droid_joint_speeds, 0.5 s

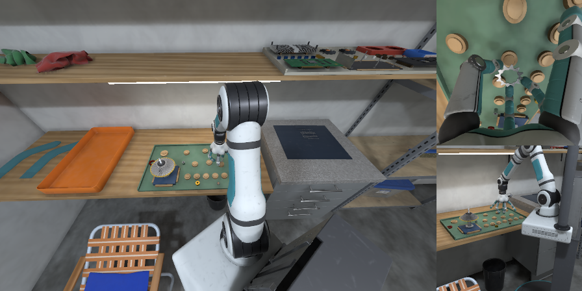R joints 27 22 117 0 40 -129, 472 -212 78, 0 0 -100, -20 98 0, 47, tips 0 -31 147, 106 -34 135, 19 26 147, -18 26 147, -108 -35 134. Torso joints 632. Base. Camera 7 137 781, 57 -42 -71, -59 -81 0

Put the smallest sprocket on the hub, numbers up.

[-0.36, -0.15, -0.04, 0.00, 0.19, 0.37, 0.80, 0.000, 0.000, 0.000, 0.000, 0.000, 0.000, 0.000, 0.000, 0.000, 0.000, 0.000, 0.000, 0.000, 0.000, 0.000, 0.000, 0.000, 0.000, 0.000]
